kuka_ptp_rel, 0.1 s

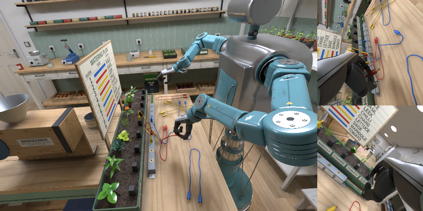R joints 104 85 -126 135 7 -49 89, 444 -332 175, 36 0 -93, 93 0 36, 12, tips 17 28 106, 18 66 108, 6 44 74. L joints 91 63 -109 136 40 -56 22, 398 212 139, 27 32 -91, -53 84 14, 1, tips 17 -35 105, 19 -57 107, 7 -45 63. Torso joints 380. Base. Camera 479 717 652, 1 -84 -54, -100 3 -7

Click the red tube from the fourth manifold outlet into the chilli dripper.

R: PTP_REL {A1 0.01, A2 0.00, A3 0.01, A4 0.05, A5 0.01, A6 -0.06, A7 -0.01}
R: GRIP(12.4)
L: PTP_REL {A1 -0.58, A2 -1.51, A3 0.38, A4 -1.17, A5 -5.27, A6 -4.16, A7 1.71}
L: GRIP(0.4)
L: SET_thumb({thumb_x 0.1, thumb_y -2.0, thumb_z -2.0})
L: SET_index({index_x -0.1, index_y 2.0, index_z -2.0})
